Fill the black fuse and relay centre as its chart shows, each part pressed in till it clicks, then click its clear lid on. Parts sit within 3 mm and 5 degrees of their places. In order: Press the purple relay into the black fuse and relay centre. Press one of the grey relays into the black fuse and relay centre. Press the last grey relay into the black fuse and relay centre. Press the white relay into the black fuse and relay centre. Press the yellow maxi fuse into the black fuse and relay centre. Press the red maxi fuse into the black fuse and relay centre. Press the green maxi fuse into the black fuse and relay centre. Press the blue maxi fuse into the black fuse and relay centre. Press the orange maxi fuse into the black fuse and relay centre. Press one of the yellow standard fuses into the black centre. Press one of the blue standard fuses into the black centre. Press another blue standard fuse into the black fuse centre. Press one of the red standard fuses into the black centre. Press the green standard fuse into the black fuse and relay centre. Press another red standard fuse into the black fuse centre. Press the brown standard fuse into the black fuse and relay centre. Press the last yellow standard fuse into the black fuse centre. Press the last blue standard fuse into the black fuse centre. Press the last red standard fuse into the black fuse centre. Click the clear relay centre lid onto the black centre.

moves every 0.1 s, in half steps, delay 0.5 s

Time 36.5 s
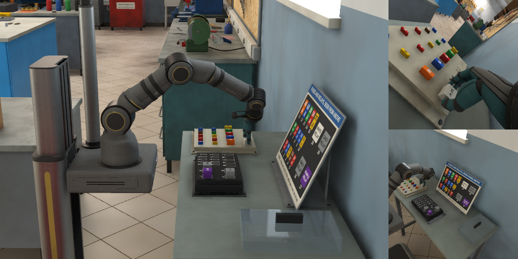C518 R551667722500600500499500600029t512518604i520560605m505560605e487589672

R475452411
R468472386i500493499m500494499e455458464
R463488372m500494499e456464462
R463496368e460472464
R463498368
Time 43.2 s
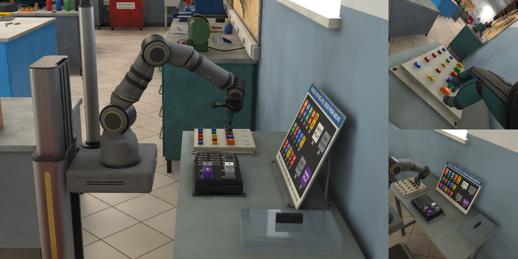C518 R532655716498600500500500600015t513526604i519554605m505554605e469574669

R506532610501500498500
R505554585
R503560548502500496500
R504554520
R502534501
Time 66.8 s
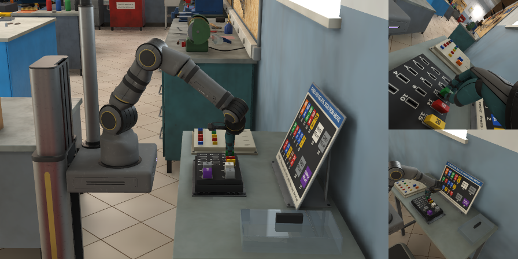C518 R530660669498600506509494599004t513530604i521546606m506548605e467575656

R501514498t505525488i496486494m499488494
R502518501t505525488
R500522500m498488494
R500524500
hold
hold
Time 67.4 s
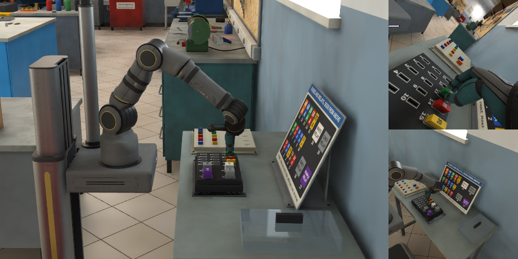C518 R530661669499600506509494599004t513531604i520546606m506548605e468575655

Rt503525488m498489495
hold
hold
R502508501t502513495i500492497m499494497
R502504501t501500500i500499500m500499500
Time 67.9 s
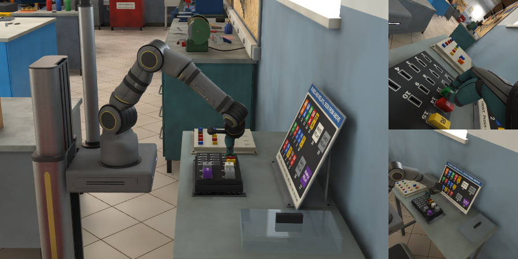C518 R530663669499600506509494599003t513531604i518546606m507548604e468576655

R503502499t500499500i500501500m500501500
R503500499t500499500i499502500m500502500
R501494498t500499500i499502500m500502500
R502486501t500498500i499503500m500503500
R500470509t500496500i499504500
R502460523498498499500t500496500
R504464555i500502500
R505476588497496501500t500498500i501504500m500502500
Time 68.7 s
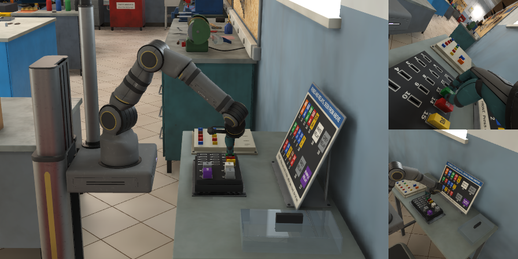C518 R530663669499600506509494599007t512529604i517548606m507549604e468576655

R506488613497496501500i501504500m499503500
R506494623498496499500t501498500
R506498628498496499500i501502500
R506498628498496499500i502501500m499501501
R507500629498496499500
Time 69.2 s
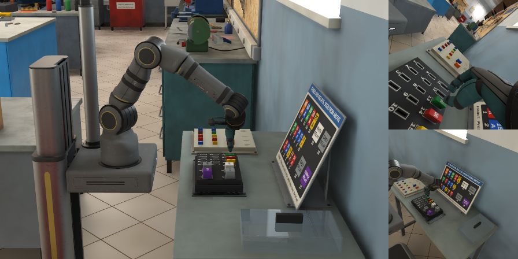C518 R531657675499600505508495600015t512525604i517552606m507552605e466573657

R507500629498496499500
R506504628499496497500
R506512622499496497500
R506532601
R505550574498496499500
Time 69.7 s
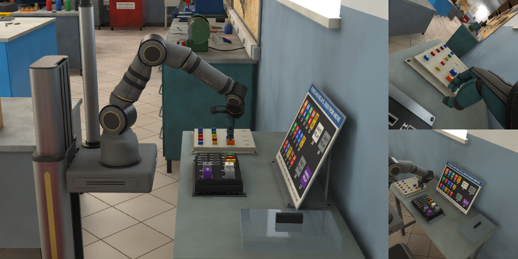C518 R532656702498600503505498600020t513523604i519555606m505556605e467573665

R502554541
R501548516498496499500
R501530503
hold
hold
